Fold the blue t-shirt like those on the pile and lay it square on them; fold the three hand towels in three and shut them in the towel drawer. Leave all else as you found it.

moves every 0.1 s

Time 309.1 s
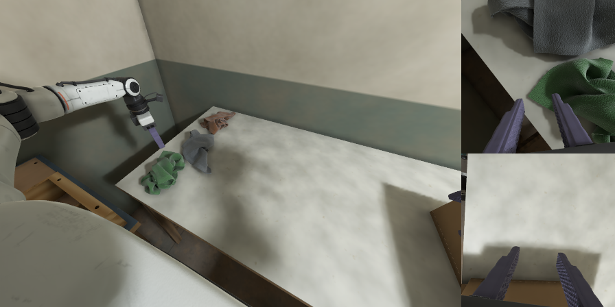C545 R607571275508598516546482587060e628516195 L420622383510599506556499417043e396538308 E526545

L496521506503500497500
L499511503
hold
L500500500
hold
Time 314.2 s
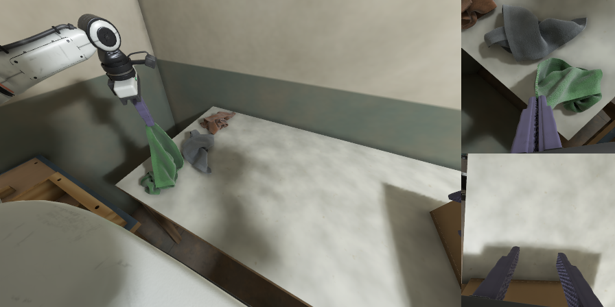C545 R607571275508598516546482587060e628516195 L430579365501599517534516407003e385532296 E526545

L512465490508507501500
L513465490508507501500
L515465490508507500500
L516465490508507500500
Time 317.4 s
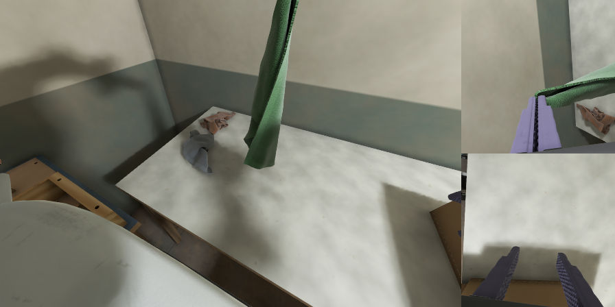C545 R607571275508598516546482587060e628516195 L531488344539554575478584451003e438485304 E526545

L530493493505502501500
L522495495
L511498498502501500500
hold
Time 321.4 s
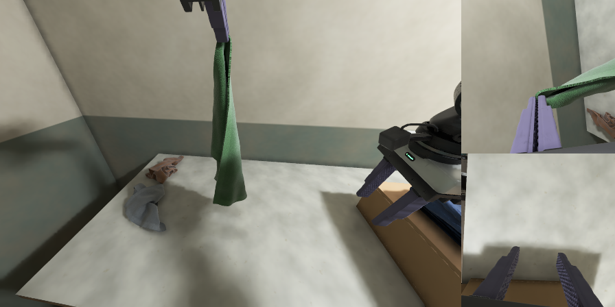C531 R584577307502598517514482597060e631522239 L498492346511550586493587450003e423489277 E506531

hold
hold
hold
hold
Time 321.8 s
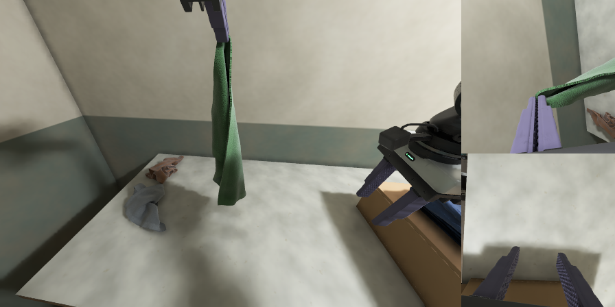C531 R584577307502598517514482597060e631522239 L498492346511550586493587450003e423489277 E506531

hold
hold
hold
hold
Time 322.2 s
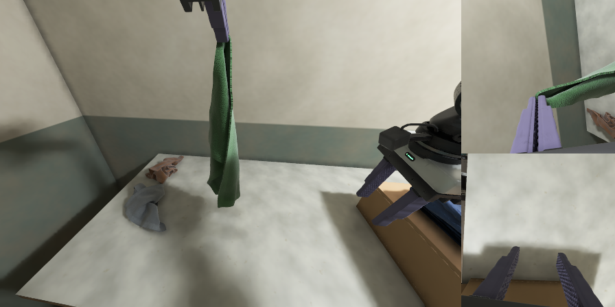C531 R584577307502598517514482597060e631522239 L498492346511550586493587450003e423489277 E506531

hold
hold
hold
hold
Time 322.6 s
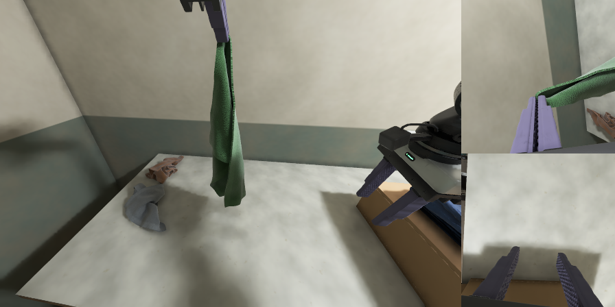C531 R584577307502598517514482597060e631522239 L498492346511550586493587450003e423489277 E506531

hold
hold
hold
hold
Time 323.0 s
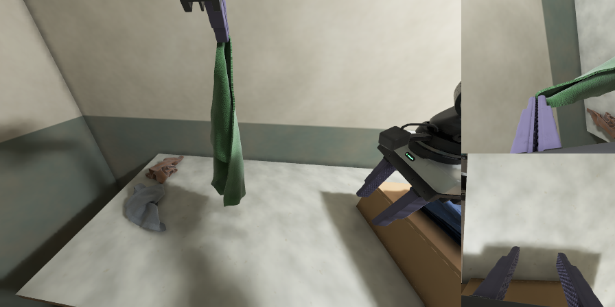C531 R584577307502598517514482597060e631522239 L498492346511550586493587450003e423489277 E506531

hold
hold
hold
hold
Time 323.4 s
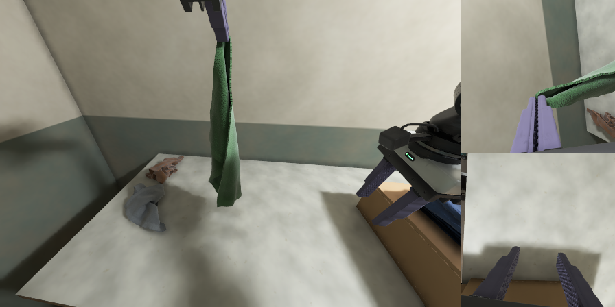C531 R584577307502598517514482597060e631522239 L498492346511550586493587450003e423489277 E506531

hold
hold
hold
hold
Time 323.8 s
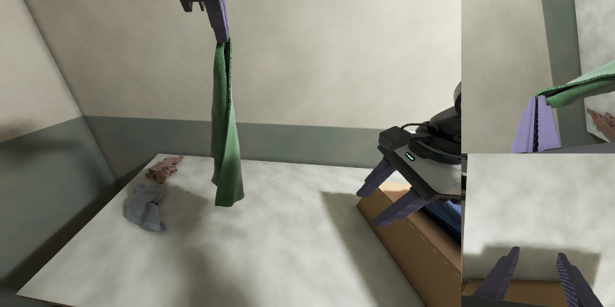C531 R584577307502598517514482597060e631522239 L498492346511550586493587450003e423489277 E506531

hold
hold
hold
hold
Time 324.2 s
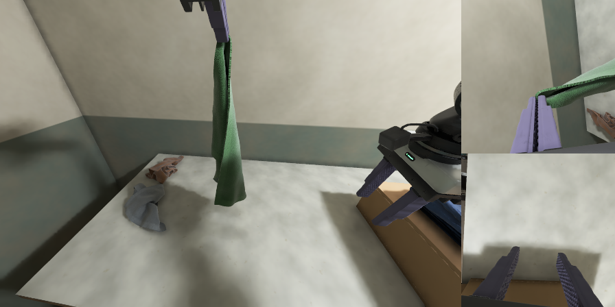C531 R584577307502598517514482597060e631522239 L498492346511550586493587450003e423489277 E506531

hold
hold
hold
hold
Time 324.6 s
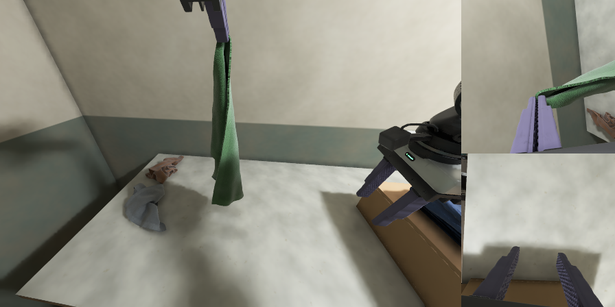C531 R584577307502598517514482597060e631522239 L498492346511550586493587450003e423489277 E506531

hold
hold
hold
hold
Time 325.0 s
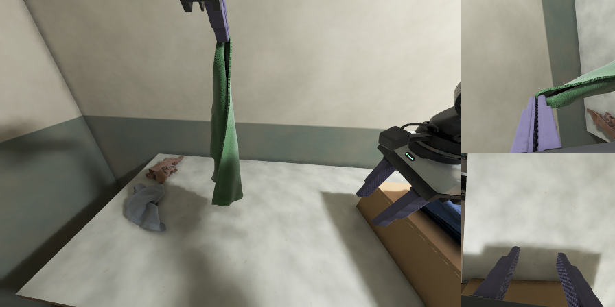C531 R584577307502598517514482597060e631522239 L498492346511550586493587450003e423489277 E506531

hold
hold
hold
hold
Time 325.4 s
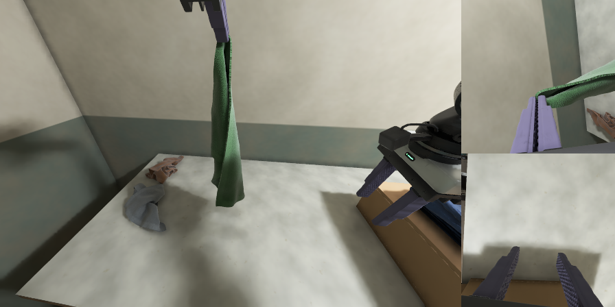C531 R584577307502598517514482597060e631522239 L498492346511550586493587450003e423489277 E506531

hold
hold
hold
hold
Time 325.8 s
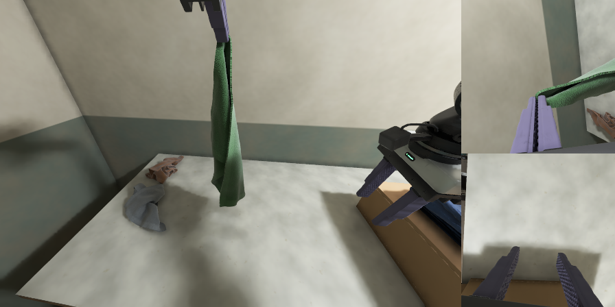C531 R584577307502598517514482597060e631522239 L498492346511550586493587450003e423489277 E506531

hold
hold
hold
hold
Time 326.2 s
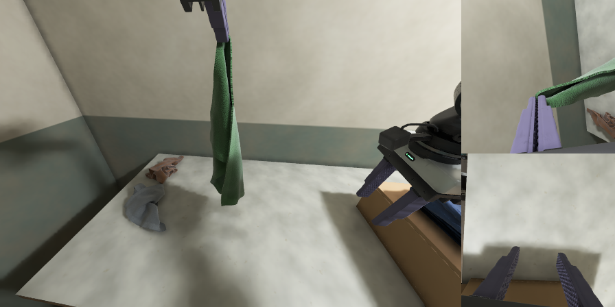C531 R584577307502598517514482597060e631522239 L498492346511550586493587450003e423489277 E506531

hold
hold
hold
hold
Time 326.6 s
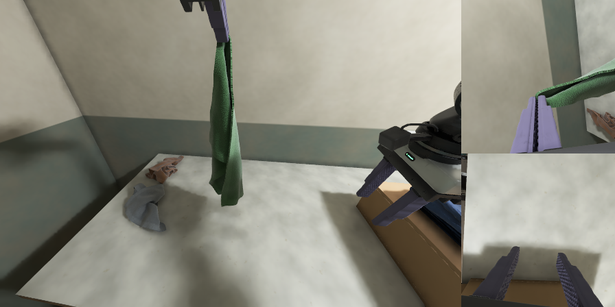C531 R584577307502598517514482597060e631522239 L498492346511550586493587450003e423489277 E506531

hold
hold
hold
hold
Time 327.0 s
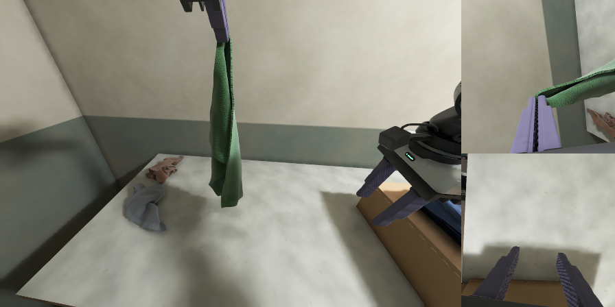C531 R584577307502598517514482597060e631522239 L498492346511550586493587450003e423489277 E506531

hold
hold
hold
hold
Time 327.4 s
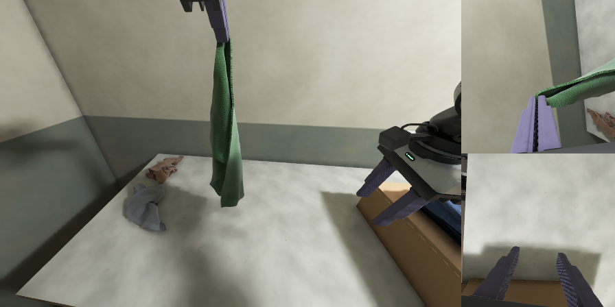C531 R584577307502598517514482597060e631522239 L498492346511550586493587450003e423489277 E506531

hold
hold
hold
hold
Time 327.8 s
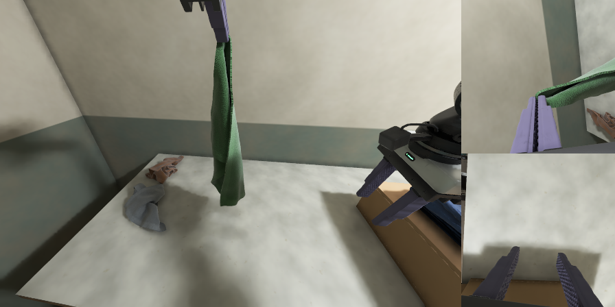C531 R584577307502598517514482597060e631522239 L498492346511550586493587450003e423489277 E506531

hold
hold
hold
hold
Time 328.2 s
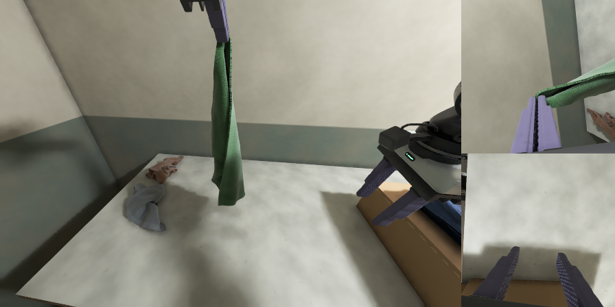C531 R584577307502598517514482597060e631522239 L498492346511550586493587450003e423489277 E506531

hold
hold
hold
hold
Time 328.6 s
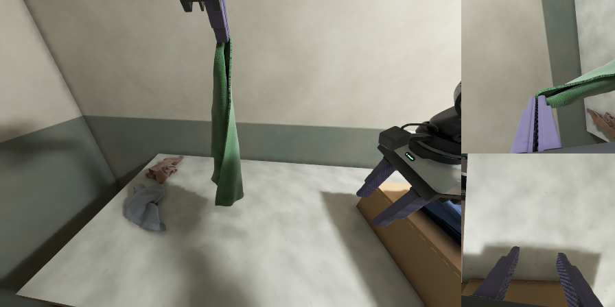C531 R584577307502598517514482597060e631522239 L498492346511550586493587450003e423489277 E506531

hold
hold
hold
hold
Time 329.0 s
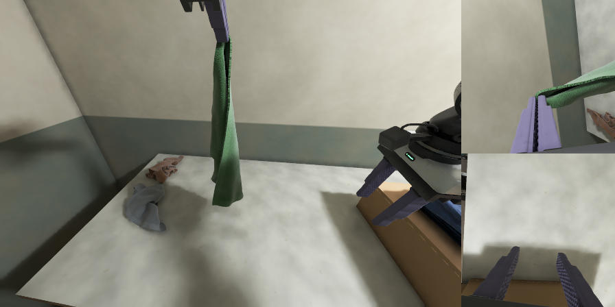C531 R584577307502598517514482597060e631522239 L498492346511550586493587450003e423489277 E506531

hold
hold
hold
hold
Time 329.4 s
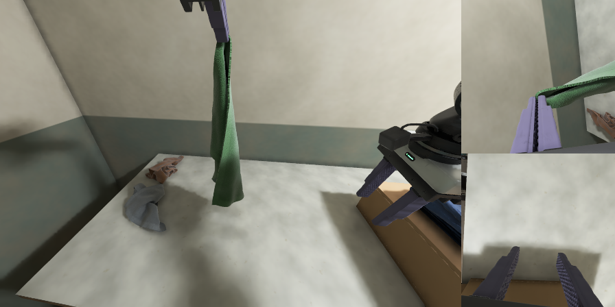C531 R584577307502598517514482597060e631522239 L498492346511550586493587450003e423489277 E506531

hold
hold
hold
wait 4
L500499500500499497500
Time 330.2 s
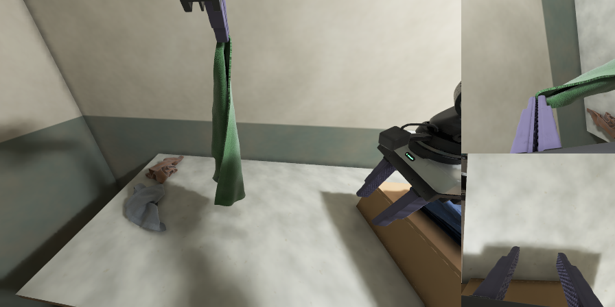C531 R584577307502598517514482597060e631522239 L498492346511550586493587450003e423489277 E506531

L499499500498497493500
L499500500497495489500
L499500500496494487500
L498500500496493486500e497500500
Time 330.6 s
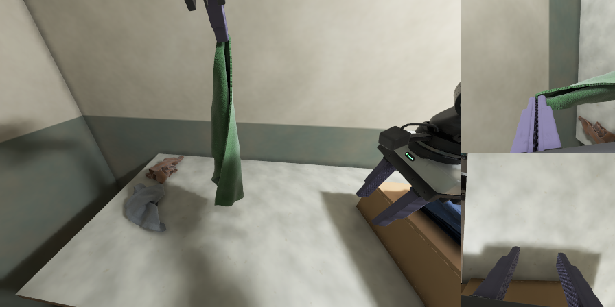C531 R584577307502598517514482597060e631522239 L498492346513552584510584447002e423490278 E506531

L498500500496493485500
L498500500496493485500
L498500501496493485500
L498500501496493486500
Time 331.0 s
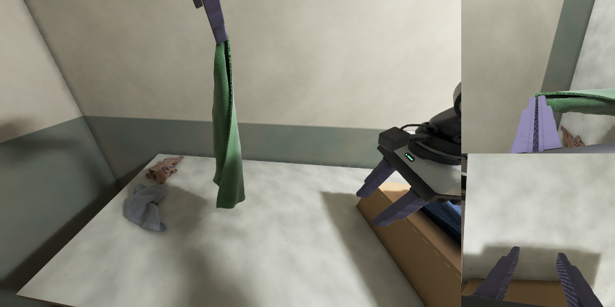C531 R584577307502598517514482597060e631522239 L497492347516554583534575444002e421491278 E506531

L498499500496493486500
L498499500496493485500
L498500500496493485500
L499501500496493486500e495502499
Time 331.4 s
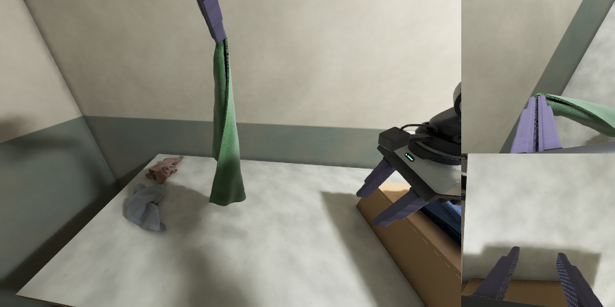C531 R584577307502598517514482597060e631522239 L496492347520555581556562445002e419493279 E506531

L499500500496493486500
L498499500496494485500
L498500500496494485500
L498500501496493485500
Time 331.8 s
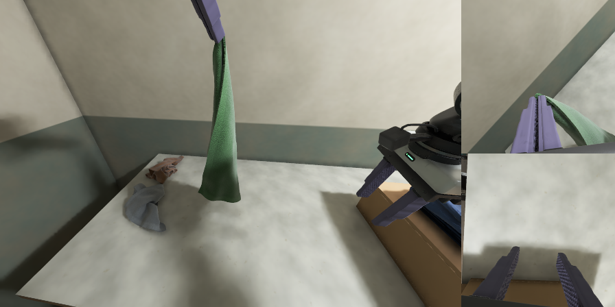C531 R584577307502598517514482597060e631522239 L496492347524555580573543448002e417494279 E506531

L498500501495493486500
L498500500495493486500
L498500500496493485500
L498500500496493485500e492503499
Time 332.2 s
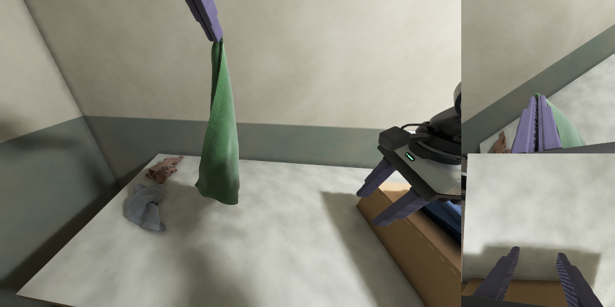C531 R584577307502598517514482597060e631522239 L495492347528555579586522454002e414496280 E506531

L498499500496493486500
L498499500496493486500
L498500500496493485500
L498500500495493486500
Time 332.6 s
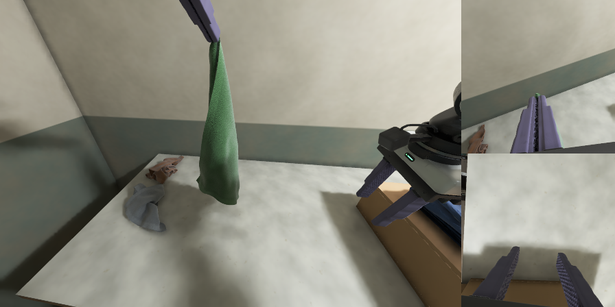C531 R584577307502598517514482597060e631522239 L494492347531554578593499464002e411498280 E506531

L498500500494493487500
L499500500494493487500
L498500500493492487500
L498500500493492487500
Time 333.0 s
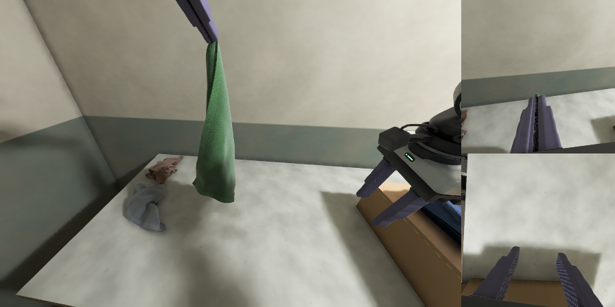C531 R584577307502598517514482597060e631522239 L493492347533555577594477476002e411499281 E506531

L498500500493492487500
L497500501493492487500e498500498
L497500501493493487500
L498499500493493487500
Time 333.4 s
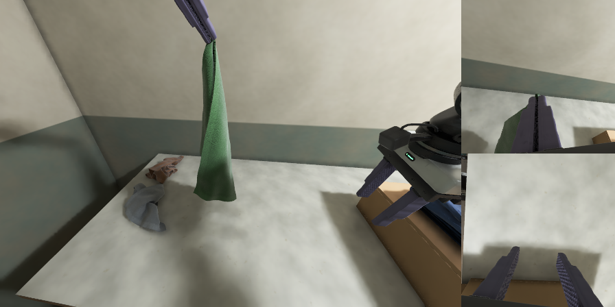C531 R584577307502598517514482597060e631522239 L492492347535556575589456491002e410499280 E506531

L498499500493492487500
L498500500493492488500
L498500500493492488500
L498500501493492487500
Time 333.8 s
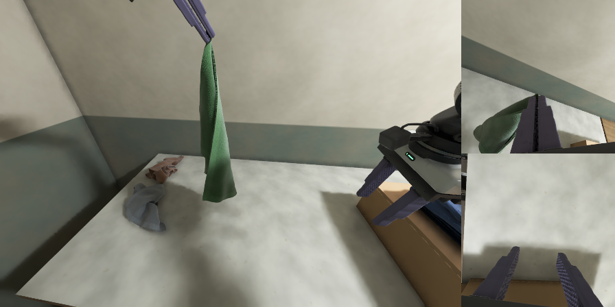C531 R584577307502598517514482597060e631521239 L491492347537558573579440507002e410500281 E506531

L498500501493492487500
L498500500493492487500
L498499500493492487500
L498500500493493487500e495501498
